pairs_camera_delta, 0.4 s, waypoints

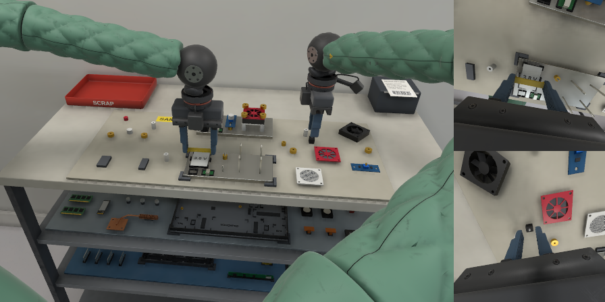R 228 -58 985, -1 82 58, -4 58 -82, 26. L -66 -8 904, -1 82 58, 100 6 -7, 57. Camera 569, 1 -82 -58

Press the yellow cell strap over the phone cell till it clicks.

R: position x=+0 y=+0 z=+0 rotation rx=+0.1 ry=+0.1 rz=-0.1 | L: position x=+2 y=+10 z=+5 rotation rx=+0.0 ry=+0.1 rz=-0.1 grip=-12
